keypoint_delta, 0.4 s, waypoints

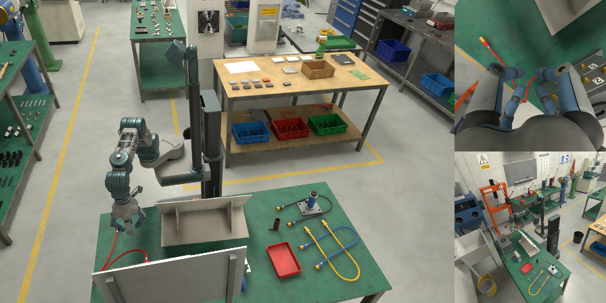R -369 1082 747, 1 100 -7, 32 -7 -95, 36, tips 0 -27 157, 27 0 157, 0 28 157, -28 0 158. Base. Camera 1271, 2 66 75, 100 -4 0

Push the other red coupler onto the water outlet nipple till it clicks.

R462502530478499485518502521t500500500i500500500m500500500r500500500 B500500500
